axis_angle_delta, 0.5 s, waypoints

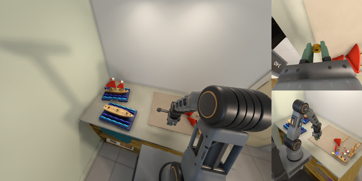R 384 29 905, 0 0 -100, 100 -1 0, 25. Base. Camera 18 189 1556, 67 19 -71, 27 -96 0

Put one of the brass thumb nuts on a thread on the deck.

position: -0.1 12.4 1.2; rotation: 0.00 0.00 1.00 37.2; gripper: 0.1
base: 0.0 0.0 0.0
